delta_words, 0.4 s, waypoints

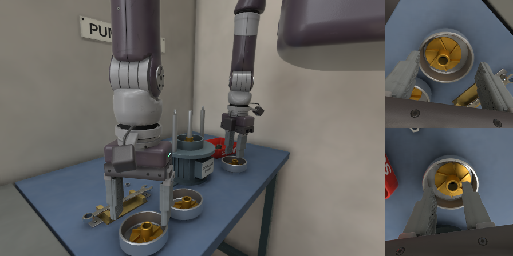R 144 218 613, -1 100 1, 62 1 -79, 36. L -81 219 297, -1 100 -1, -99 0 12, 76. Base. Camera 276, 1 23 97, 100 -3 0

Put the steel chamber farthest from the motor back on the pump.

R away 1 L up 1 tipaway 0 open 18 B500500500
